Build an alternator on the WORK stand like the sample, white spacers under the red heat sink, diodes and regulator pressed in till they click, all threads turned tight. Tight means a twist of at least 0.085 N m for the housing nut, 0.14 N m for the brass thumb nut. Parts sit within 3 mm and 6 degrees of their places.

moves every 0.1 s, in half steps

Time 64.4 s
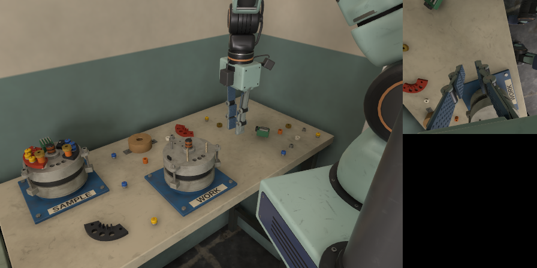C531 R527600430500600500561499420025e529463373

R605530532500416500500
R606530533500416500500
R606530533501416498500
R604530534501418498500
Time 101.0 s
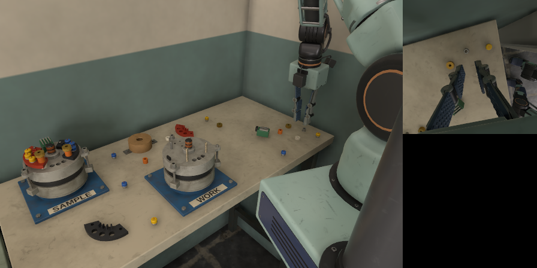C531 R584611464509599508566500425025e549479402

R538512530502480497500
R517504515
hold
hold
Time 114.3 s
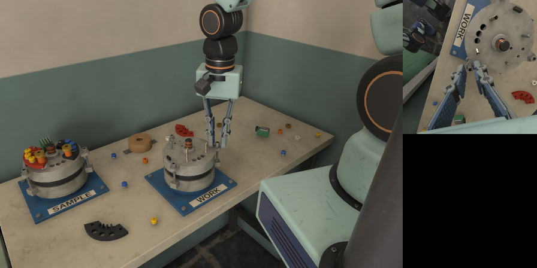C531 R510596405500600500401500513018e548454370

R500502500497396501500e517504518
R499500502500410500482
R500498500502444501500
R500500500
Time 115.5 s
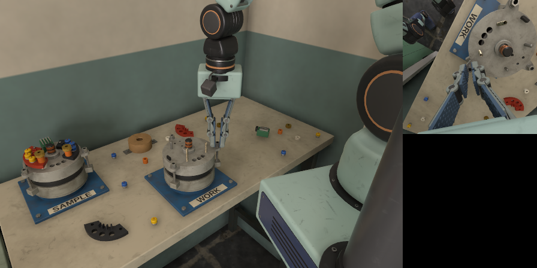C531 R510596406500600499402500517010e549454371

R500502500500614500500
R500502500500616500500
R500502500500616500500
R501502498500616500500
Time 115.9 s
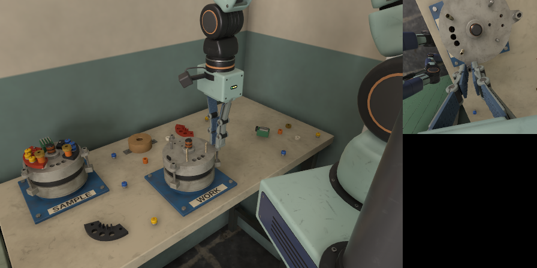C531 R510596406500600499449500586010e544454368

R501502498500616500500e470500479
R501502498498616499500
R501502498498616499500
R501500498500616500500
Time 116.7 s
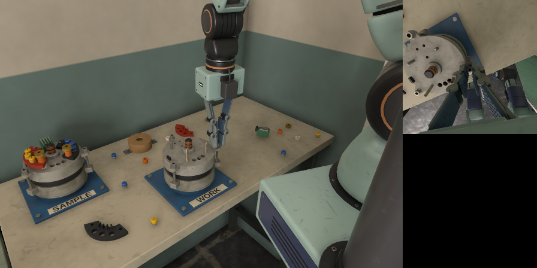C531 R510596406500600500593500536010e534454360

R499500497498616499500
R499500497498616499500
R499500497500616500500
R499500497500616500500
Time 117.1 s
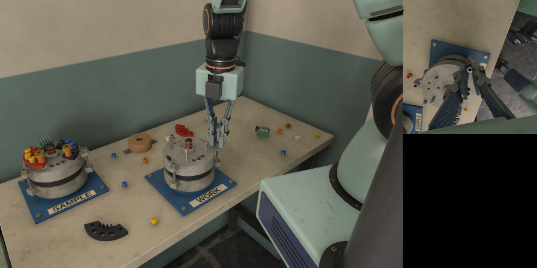C531 R511596406500600500588500452010e528456355

R499500497498616499500
R499500497498616499500
R499500497500616500500e462516474
R499500497500614500500
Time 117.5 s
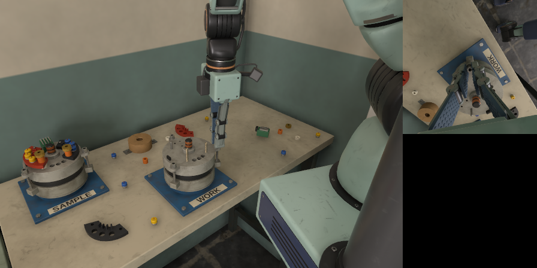C531 R511596406500600500520500402010e521458350

R498500499500616500500
R498500499498614499500
R498500499498614499500
R498500499500616500500
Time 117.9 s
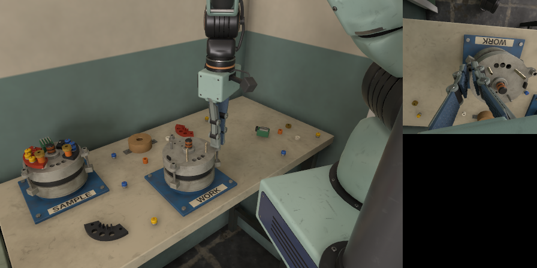C531 R511596406501600500439500421010e513462345

R498500499500616500500e456532468
R498500499500614500500
R498500499500606500500
R498500499500592500500
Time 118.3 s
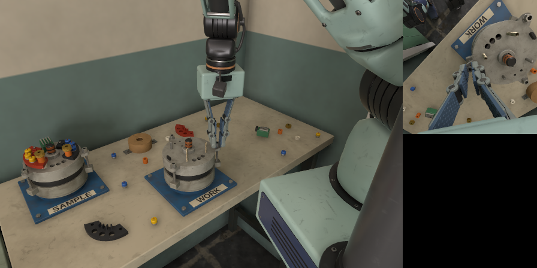C531 R511596406500600500401500489010e505469339

R498500499500554500500
R498500499500520500500
hold
hold
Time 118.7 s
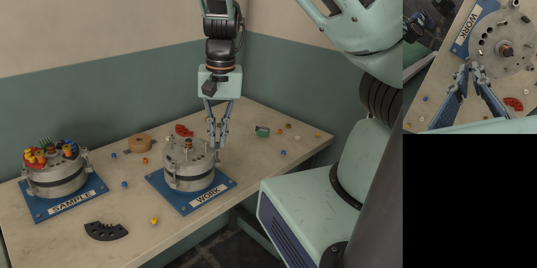C531 R511596406501600500400501506010e502471337

R498500499500498500510
R498500499500498500508
hold
hold
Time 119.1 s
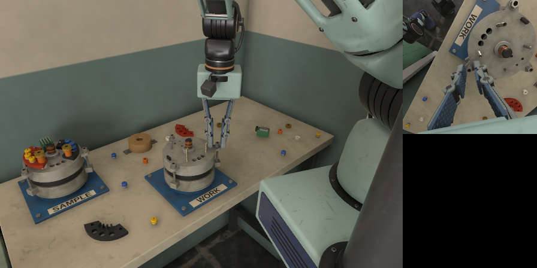C531 R510596406501600500400501506018e502471337

R502500501498494499500
R502500501498462499500
R502500501500426500500
R500500500502402501500
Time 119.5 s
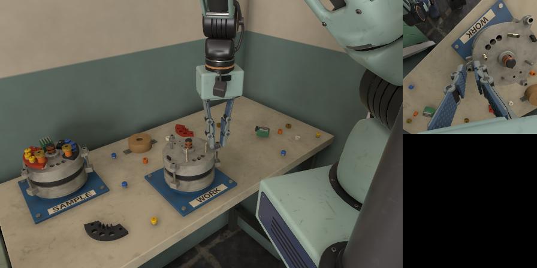C531 R511596406501600500405501469018e505469340

R500500500500390500500
R500500500500386500500e535474524
R500500500500386500500
R501500498500386500500
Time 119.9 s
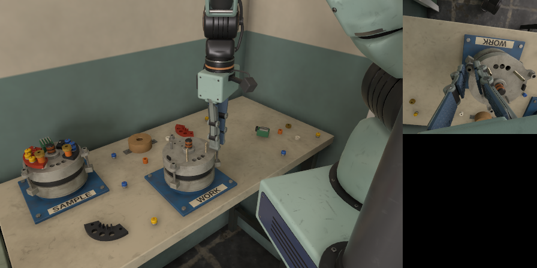C531 R511596406501600500461500408018e513463345

R500498500500386500500
R500498500500386500500
R500500500499386502500
R502500501499384502500
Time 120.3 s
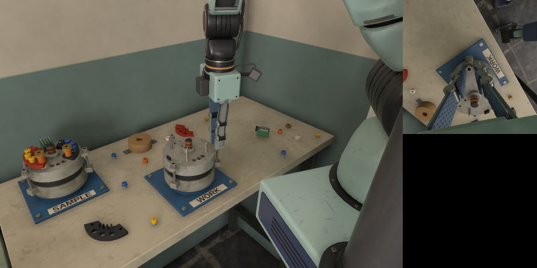C531 R511596406501600500544499410018e521458351

R502500501500384500500
R500500500500386500500
R498500499500386500500
R500500500500386500500
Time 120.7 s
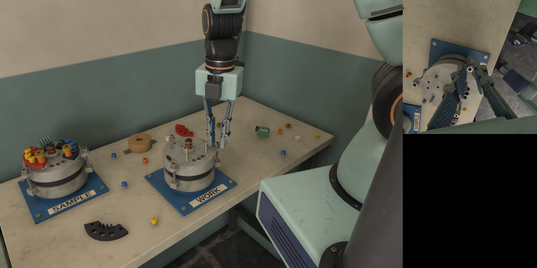C531 R510596406501600500597499475018e528456356

R501500498500384500500
R500500500500386500500e521496515
R500500500500384500500
R500500500498384499500
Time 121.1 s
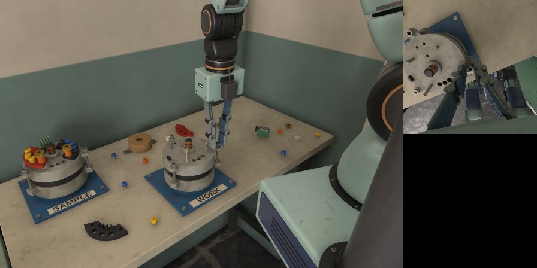C531 R510596406501600500582500557018e534454359

R502500501498386499500
R500500500500386500500
R500500500499386502500
R500500500500384500500
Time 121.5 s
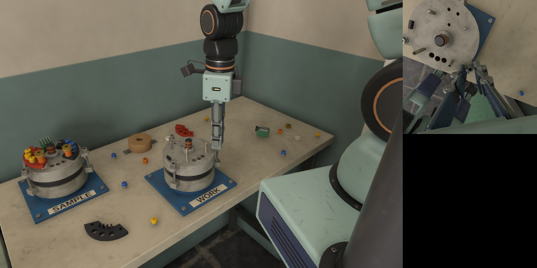C531 R510596406500600499510501599018e539454364

R500500500500386500500
R500500500500386500500
R500500500500388500500
R500500500500386500500
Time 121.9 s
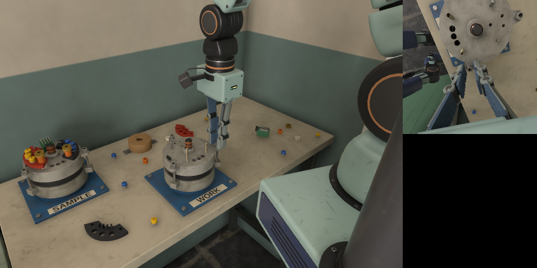C531 R510596406500600500432500573018e544454367

R500500500498388499500
R500500500498394499500e517502515
R500500500500408500482
R500500500499446502500
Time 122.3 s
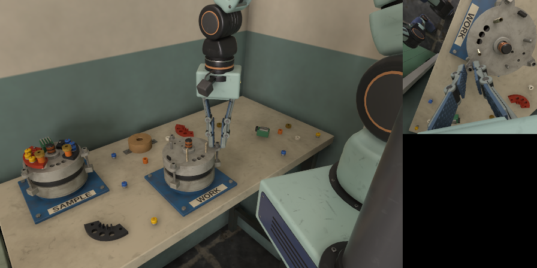C531 R510596406500600499400500510013e548454371

R500500500499480502500
hold
hold
hold
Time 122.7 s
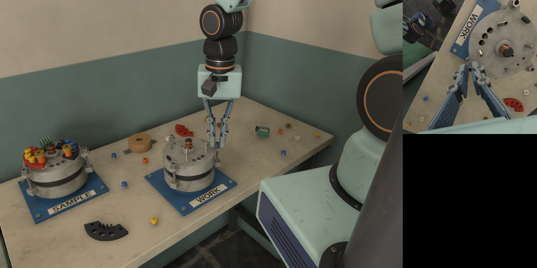C531 R510596406500600499400500506010e549454371

R500500500500508500500
R500500500500538500500
R500502500501574498500
R500502500501598498500
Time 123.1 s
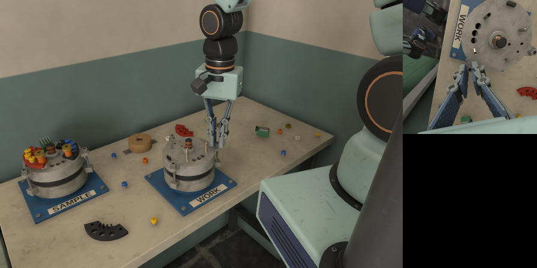C531 R510596406500600499409500542010e547454370

R502502501500610500500
R502502501500616500500
R503502499500614500500e470498479
R501502498501616498500
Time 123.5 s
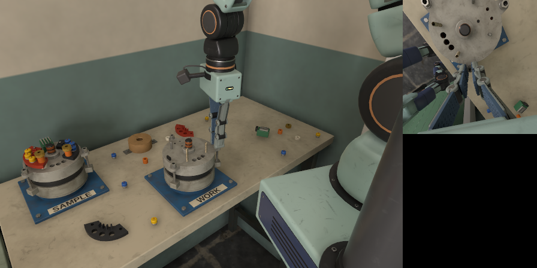C531 R510596406499600499472501596010e542454366

R501502498501616498500
R501502498500616500500
R501502498498616499500
R501502498498614499500
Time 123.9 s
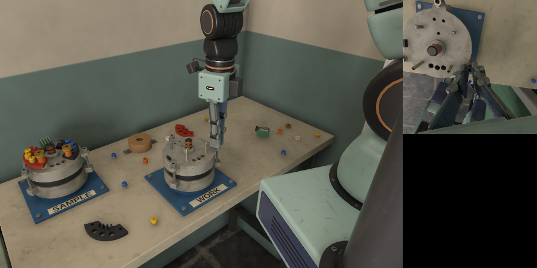C531 R510596406500600500554500584010e537454363

R501502498500614500500
R501502498500616500500
R501502498498616499500
R499502497498616499500e470508477
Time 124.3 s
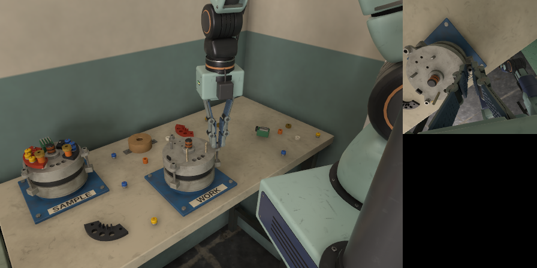C531 R510596406500600500599500514010e532455359

R499502497500614500500
R499502497500616500500
R499502497500614500500
R499502497500614500500e464510475
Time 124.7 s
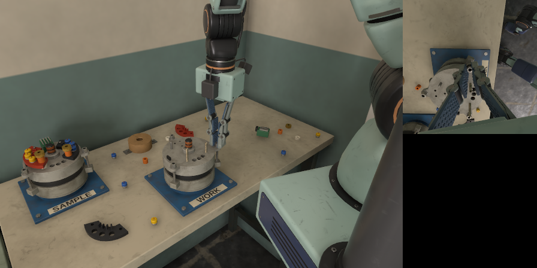C531 R511596406500600500576500434010e526456354

R499502497500616500500
R498502496500616500500
R498500496500614500500
R497500498498616499500
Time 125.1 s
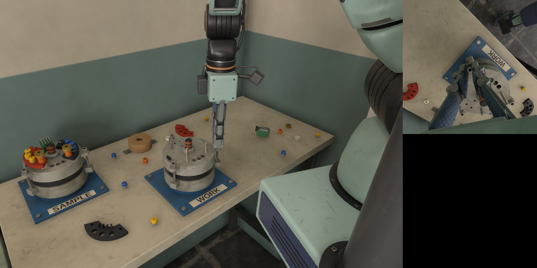C531 R511596406501600500499500400010e519459349

R497500498498614499500
R498500499500616500500e457526471
R498500499500614500500
R498500499500614500500
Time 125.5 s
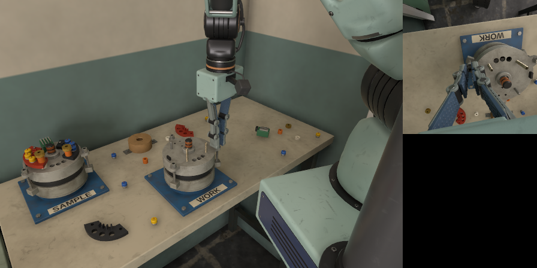C531 R511596406501600500424500435010e510464343

R498500499500614500500
R498500499500606500500
R498500499500590500500
R498500499500554500500
